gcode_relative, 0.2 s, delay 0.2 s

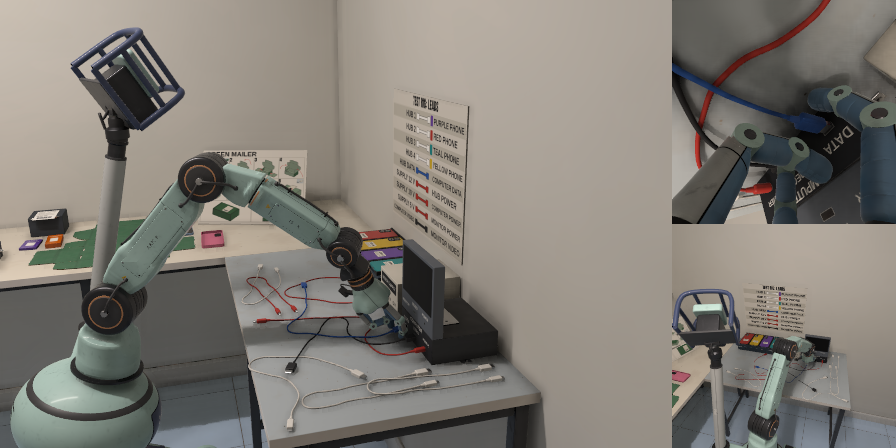R 601 -137 15, 42 1 -91, 91 1 42, 49, tips 0 28 102, 28 15 146, -31 21 146. Base. Camera 171 -1407 710, 22 93 -30, 97 -24 -2

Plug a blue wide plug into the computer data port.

G91 G1 X0.0 Y0.0 Z0.0 A0.0 B0.0 C0.0 S41.1
M100 (middle) 1.5 -2.2 -0.4
